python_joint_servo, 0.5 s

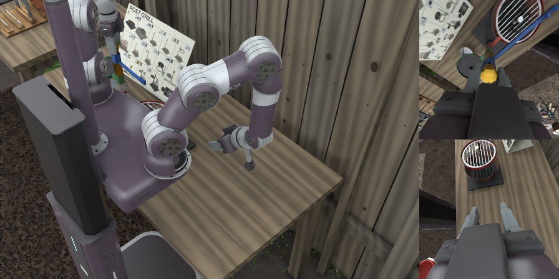R joints 25 36 23 125 -112 -46 -3, 302 -139 279, 0 73 -68, 100 -1 -1, 50. L joints 44 12 8 128 3 31 -101, 277 388 378, 3 -2 -100, -81 -59 -1, 37. Torso joints 818. Base. Camera -441 -925 1427, 46 51 -73, 74 -67 0
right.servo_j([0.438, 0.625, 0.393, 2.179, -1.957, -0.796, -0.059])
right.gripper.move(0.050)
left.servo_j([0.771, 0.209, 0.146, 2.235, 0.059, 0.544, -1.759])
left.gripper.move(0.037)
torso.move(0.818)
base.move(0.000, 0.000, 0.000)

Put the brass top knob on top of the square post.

left.servo_j([0.773, 0.212, 0.167, 2.206, 0.061, 0.575, -2.676])
left.gripper.move(0.027)
